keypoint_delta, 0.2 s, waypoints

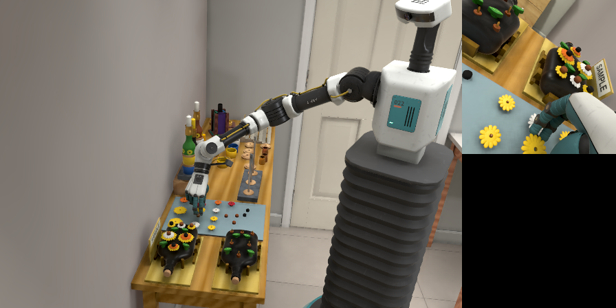R -82 930 1386, 0 100 0, -22 0 -98, 32, tips 15 22 124, 24 69 125, 6 69 125, -10 40 58, -21 40 53. Base. Camera 977, 2 45 89, 100 -4 0

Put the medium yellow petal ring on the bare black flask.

R519484464496500485503500514t500509498i500498500m500494498r500500500l500500499 B500500500
